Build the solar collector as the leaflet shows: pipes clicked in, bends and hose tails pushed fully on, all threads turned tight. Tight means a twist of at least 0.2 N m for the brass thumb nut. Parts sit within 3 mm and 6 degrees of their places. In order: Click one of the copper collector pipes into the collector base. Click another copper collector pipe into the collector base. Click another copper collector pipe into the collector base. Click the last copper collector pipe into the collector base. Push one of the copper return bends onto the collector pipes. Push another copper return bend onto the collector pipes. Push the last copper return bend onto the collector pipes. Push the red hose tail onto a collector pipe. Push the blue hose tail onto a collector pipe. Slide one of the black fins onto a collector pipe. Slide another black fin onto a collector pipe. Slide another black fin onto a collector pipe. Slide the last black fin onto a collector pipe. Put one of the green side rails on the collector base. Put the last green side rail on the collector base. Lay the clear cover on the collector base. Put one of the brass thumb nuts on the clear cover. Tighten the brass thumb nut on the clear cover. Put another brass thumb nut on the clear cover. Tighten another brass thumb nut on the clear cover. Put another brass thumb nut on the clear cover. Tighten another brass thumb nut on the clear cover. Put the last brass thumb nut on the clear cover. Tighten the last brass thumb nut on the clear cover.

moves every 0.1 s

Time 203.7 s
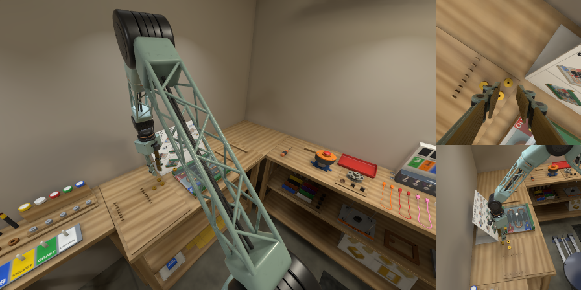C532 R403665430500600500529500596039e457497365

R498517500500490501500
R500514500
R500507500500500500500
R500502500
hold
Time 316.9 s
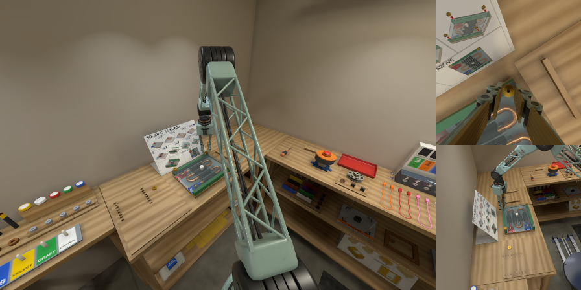C532 R478669492500600499600500504026e501513402

R500499501501541500500
R500499501500541500500
R500499501500541500500
R500499501500541500500
R500499501500541500500
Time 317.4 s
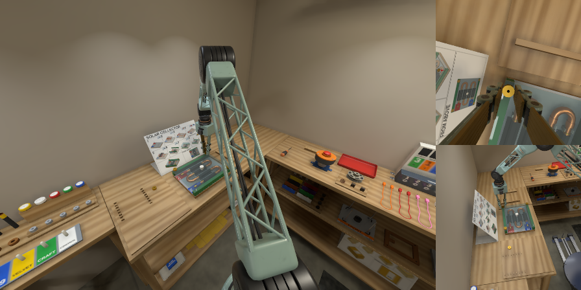C532 R478669492500600499575500434026e501512402

R500499501500541500500
R500499501500541500500
R500499501500541499500
R500499501500541499500
R500499501500541500500
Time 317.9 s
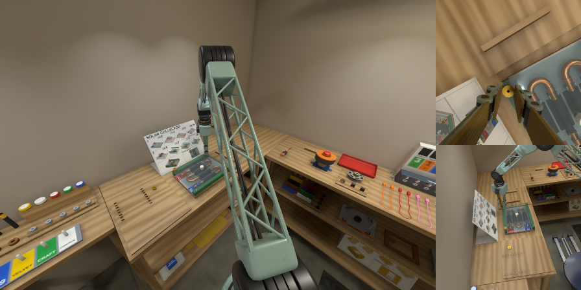C532 R478669492500600500508500400026e501512402

R500499501500541501500
R500499500500541500500
R500499501500532500500
R500499501500520500500
R500499500500510500500
